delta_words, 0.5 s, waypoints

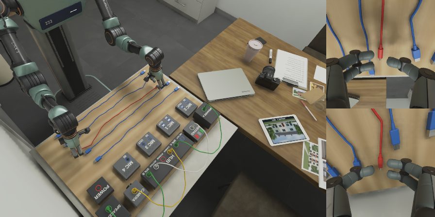R -334 960 362, -10 99 -7, 58 0 -81, 21, tips 0 -20 130, 12 19 131, -12 19 131. L 40 959 773, 10 99 9, -68 0 73, 21, tips 0 19 130, 12 -19 131, -12 -19 131. Base. Camera 1006, 7 84 53, 100 -8 0

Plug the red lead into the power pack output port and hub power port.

R down 34 near 1 cw 3 close 2t500502499i500499499m500498499 L right 2 down 35 near 2 close 2t500498499i500501499m500501499 B500500500
